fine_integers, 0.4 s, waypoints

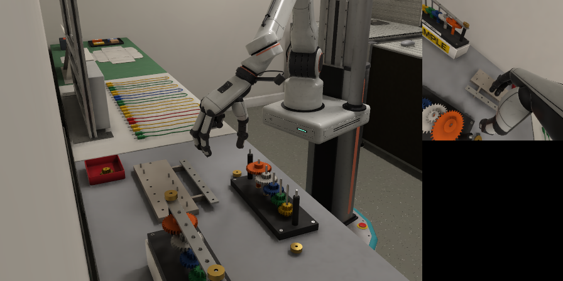R 648 205 941, 1 -2 -100, 96 -28 1, 81, tips 21 14 177, 33 117 178, 9 116 178, -14 57 94, -30 56 84. Base. Camera 1369 1073 1452, -56 -72 -40, -78 63 -3
64796,20493,94084,24984,18703,-133,8122,2132,1414,17714,3314,11721,17821,880,11611,17811,-1417,5688,9384,-3040,5560,8430,0,0,0

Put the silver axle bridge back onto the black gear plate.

66085,18636,92366,25082,18643,-69,6936,2133,1905,17715,3372,10906,17822,879,10896,17814,-1434,5772,9328,-2969,5506,8424,-8,-10,-3
